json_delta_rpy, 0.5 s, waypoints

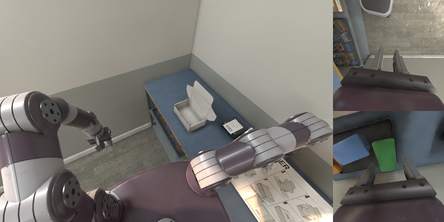R 65 -722 89, 1 -10 -100, 99 14 0, 74. L 366 198 182, -4 0 -100, 1 100 0, 30. Base. Head -18 53. Camera 11 -25 839, 57 -18 -80, -31 -95 0

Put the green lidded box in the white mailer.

{"right": {"position": {"x": -2.2, "y": -3.7, "z": -25.6}, "rotation": {"roll": -1.5, "pitch": 0.0, "yaw": -0.5}, "grip": 0.74}, "left": {"position": {"x": -0.1, "y": -0.3, "z": 0.2}}, "base": {"forward": -0.1, "left": -0.1, "turn_left": 0.0}}
